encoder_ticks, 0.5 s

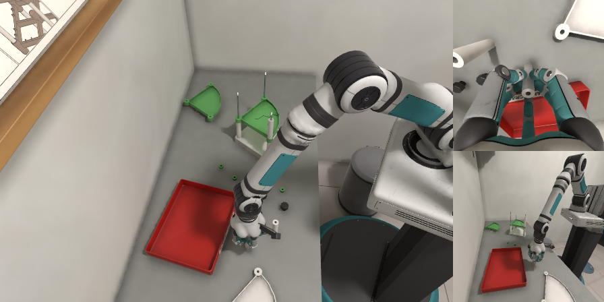R joints -41 51 101 0 28 11, 456 344 72, 0 0 -100, 87 50 0, 18, tips 0 -18 146, 16 -6 146, 10 13 146, -9 13 146, -16 -5 146. Torso joints 706. Base. Camera 233 787 1110, 34 -54 -77, -88 -48 -5
1583,2630,3197,2050,2363,2169,18,0,-18,146,16,-6,146,10,13,146,-9,13,146,-16,-5,146,706,0,0,2048

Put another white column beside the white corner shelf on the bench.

1583,2582,3218,2050,2390,2169,33,0,-24,146,23,-8,146,15,19,146,-14,19,146,-23,-7,146,706,0,0,2048
